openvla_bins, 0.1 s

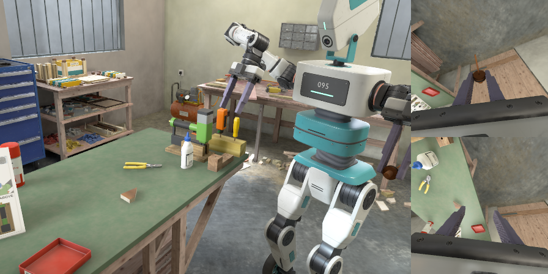R 94 -109 1224, -40 92 5, 61 30 -74, 75. L 430 79 765, -39 92 0, 67 29 -68, 31. Base. Camera 1429, 5 -94 -35

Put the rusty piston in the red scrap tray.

128 128 128 128 128 128 149 128 128 128 128 128 128 0 145 128 132
